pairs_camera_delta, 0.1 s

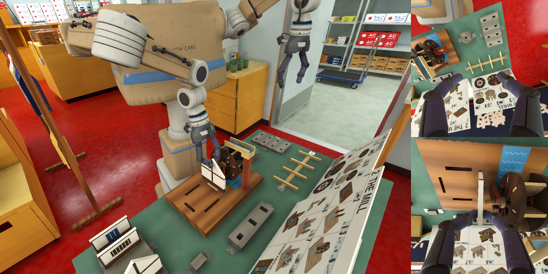R 23 89 677, 27 90 36, 70 -43 57, 2, tips 0 -9 145, 0 10 146. L 297 -193 699, 4 83 55, 87 -30 39, 66, tips 0 42 146, 0 -41 146. Base. Camera 597, -4 -83 -55

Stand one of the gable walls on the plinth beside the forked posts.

R: position x=+0 y=+4 z=+2 grip=-2 thumb thumb_x=+0 thumb_y=+15 thumb_z=-7 index index_x=+0 index_y=-22 index_z=-11 | L: position x=+0 y=+0 z=+0 grip=+1 thumb thumb_x=+0 thumb_y=+0 thumb_z=+0 index index_x=+0 index_y=+0 index_z=+0
